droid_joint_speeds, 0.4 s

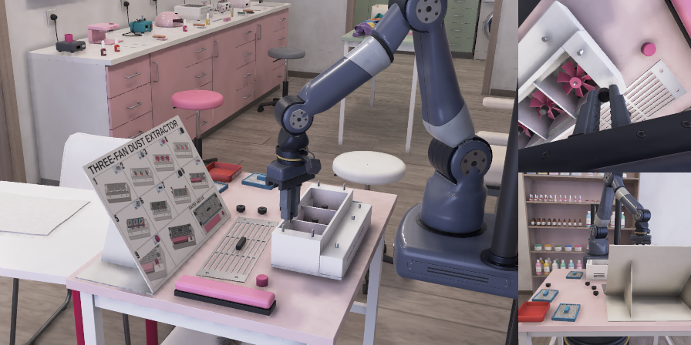R joints -36 28 97 0 55 58, 390 238 136, 1 0 -100, 38 92 0, 15. Torso joints 505. Base. Camera -3 1469 718, 33 -87 -35, -93 -36 2

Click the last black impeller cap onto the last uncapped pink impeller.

[0.18, -0.12, 0.38, 0.00, -0.26, -1.03, 0.93, 0.000, 0.000, 0.000, 0.000]
